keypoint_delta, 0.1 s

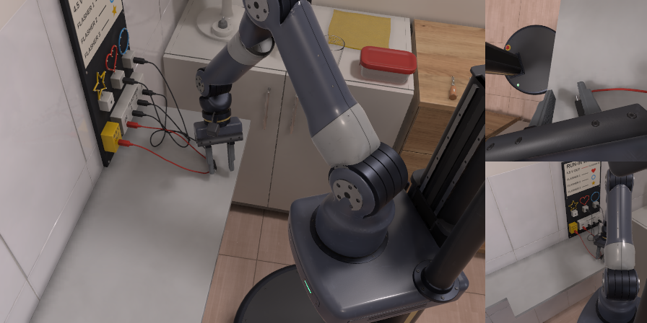R -14 959 802, 10 92 -39, -97 0 -24, 40. Base. Camera 990, 3 76 65, 100 -4 0

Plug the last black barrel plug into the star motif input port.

R496512502
